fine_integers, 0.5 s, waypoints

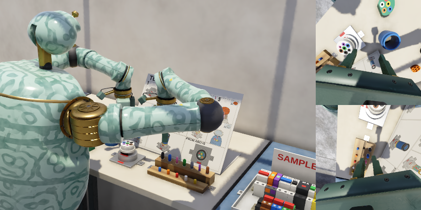R 434 -172 128, -1 -1 -100, 72 69 -1, 22. L 414 39 108, 0 0 -100, 57 82 0, 65. Base. Camera -456 -1060 748, 64 67 -37, 73 -69 2
43385,-17155,12794,-12243,-28845,180,2191,41388,3942,10782,9406,29961,-52,6483,0,0,0

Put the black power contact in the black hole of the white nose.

43293,-16582,9707,-12263,-28835,92,2191,47886,16597,10116,11357,29274,76,6483,-5,22,-6
